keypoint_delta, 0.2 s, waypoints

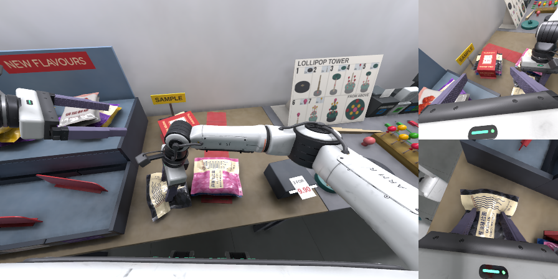R -154 497 198, -31 94 -13, -37 0 93, 70. L -290 275 320, 57 59 57, 66 7 -74, 128. Base. Camera 1280, 0 76 65, 100 0 0

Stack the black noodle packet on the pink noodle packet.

R501473499496500506501500498 L500500500
